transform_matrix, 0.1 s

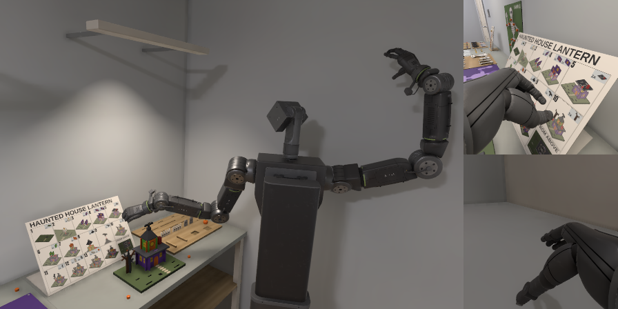R 128 -361 960, 96 28 -6, -8 45 89, 81, tips 13 -10 103, 18 89 104, 3 90 105, -11 90 102, -24 88 86. L 111 743 200, 38 60 -70, 75 -65 -14, 6, tips 13 -27 105, 13 -53 105, 5 -37 62, -8 -34 55, -18 -33 50. Base. Camera -1123 108 818, 97 11 -21, 12 -99 6
right matrix: -0.279 -0.077 0.957 0.128 0.848 0.448 0.283 -0.361 -0.451 0.891 -0.059 0.960; gripper: 0.081; thumb: 0.013 -0.010 0.103; index: 0.018 0.089 0.104; middle: 0.003 0.090 0.105; ring: -0.011 0.090 0.102; little: -0.024 0.088 0.086
left matrix: 0.541 0.748 0.385 0.111 0.470 -0.648 0.599 0.743 0.697 -0.144 -0.702 0.200; gripper: 0.006; thumb: 0.013 -0.027 0.105; index: 0.013 -0.053 0.105; middle: 0.005 -0.037 0.062; ring: -0.008 -0.034 0.055; little: -0.018 -0.033 0.050
base: 0.000 0.000 0.000

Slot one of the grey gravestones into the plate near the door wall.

left matrix: 0.622 0.616 0.483 0.180 0.314 -0.762 0.567 0.755 0.717 -0.201 -0.668 0.186; gripper: 0.005; index: 0.013 -0.052 0.105; little: -0.018 -0.033 0.049
